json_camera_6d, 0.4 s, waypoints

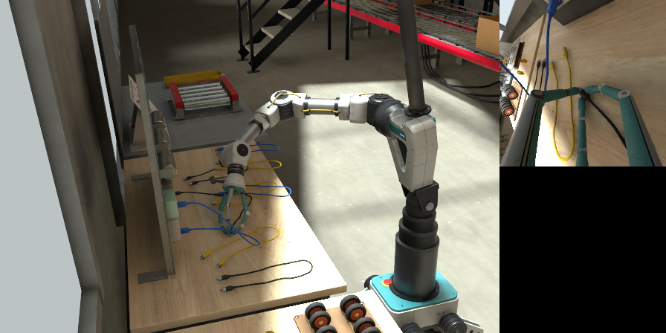R -68 220 1819, -8 92 -37, 17 38 91, 15, tips 0 -14 199, 13 5 199, -13 5 199. Base. Camera 986, -7 -90 -43
{"arm": {"position": [-0.068, 0.220, 1.819], "rotation": [-0.982, -0.012, 0.190, 0.171, 0.381, 0.909], "gripper": 0.015, "thumb": [0.000, -0.014, 0.199], "index": [0.013, 0.005, 0.199], "middle": [-0.013, 0.005, 0.199]}, "base": [0.000, 0.000, 0.000]}

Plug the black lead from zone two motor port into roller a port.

{"arm": {"position": [-0.068, 0.223, 1.821], "rotation": [-0.982, -0.012, 0.190, 0.171, 0.379, 0.910], "gripper": 0.000, "thumb": [0.000, -0.008, 0.198], "index": [0.005, 0.003, 0.197], "middle": [-0.005, 0.003, 0.198]}, "base": [0.000, 0.000, 0.000]}
